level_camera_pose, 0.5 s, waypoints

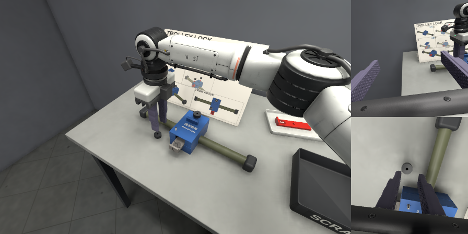R -55 383 381, -1 100 1, 51 0 86, 35. L -430 197 253, 54 7 84, 84 -3 -54, 128. Base. Camera 1253, 0 68 73, 100 0 0
R486596345499600501551500586035 L392549313554507584584497446128 B500500500

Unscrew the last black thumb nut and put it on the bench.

R498584348500600501600500499035 L393549313
